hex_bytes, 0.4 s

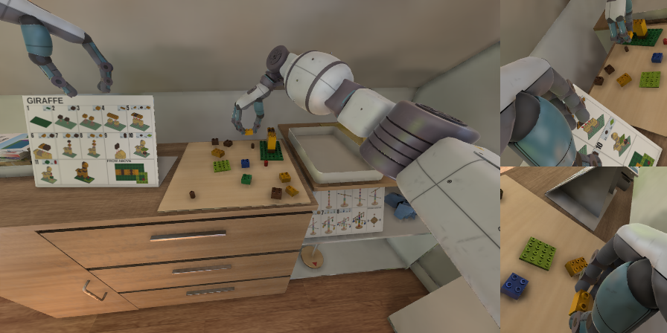R -5 278 631, 0 100 0, -100 0 -9, 25, tips 21 36 153, 30 81 155, 6 83 154. L -400 84 446, 0 100 -2, -60 -1 -80, 46, tips 22 -25 153, 29 -91 154, 5 -91 154. Base. Camera 1249, 0 59 81, 100 0 0

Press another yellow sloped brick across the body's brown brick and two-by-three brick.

7134267497FE7FD96DE878008008008008008008008008008008008008008008009DF800800800800800800800800800800800800
